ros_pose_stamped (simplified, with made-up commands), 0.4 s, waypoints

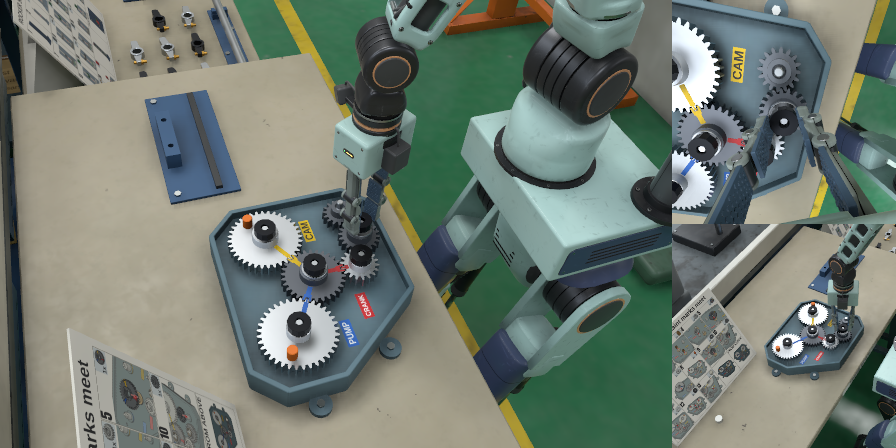R 298 -32 101, 0 -1 -100, -91 -42 0, 31. Base. Camera 605 551 828, -27 -60 -75, -94 34 7
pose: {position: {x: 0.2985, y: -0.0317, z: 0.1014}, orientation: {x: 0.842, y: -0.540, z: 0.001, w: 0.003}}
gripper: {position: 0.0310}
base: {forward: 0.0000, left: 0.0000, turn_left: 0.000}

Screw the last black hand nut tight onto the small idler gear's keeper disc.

pose: {position: {x: 0.2985, y: -0.0316, z: 0.1014}, orientation: {x: 0.842, y: -0.540, z: 0.002, w: 0.002}}
gripper: {position: 0.0182}
